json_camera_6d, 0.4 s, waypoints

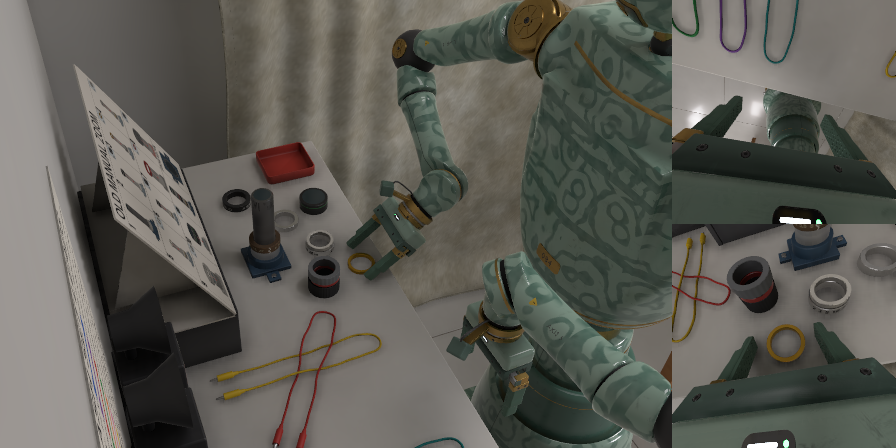R 52 66 1481, -73 65 23, -36 -64 68, 80. L 231 233 1162, -2 73 68, -40 -63 67, 110. Base. Camera 1874, 2 -73 -68
{"right": {"position": [0.052, 0.066, 1.481], "rotation": [-0.584, -0.412, -0.700, -0.358, -0.643, 0.677], "gripper": 0.080}, "left": {"position": [0.231, 0.233, 1.162], "rotation": [-0.917, 0.258, -0.305, -0.398, -0.630, 0.667], "gripper": 0.110}, "base": [0.000, 0.000, 0.000]}

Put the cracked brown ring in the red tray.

{"right": {"position": [0.055, 0.049, 1.470], "rotation": [-0.585, -0.412, -0.699, -0.357, -0.643, 0.678], "gripper": 0.080}, "left": {"position": [0.232, 0.233, 1.162], "rotation": [-0.917, 0.257, -0.305, -0.398, -0.630, 0.667], "gripper": 0.110}, "base": [0.000, 0.000, 0.000]}
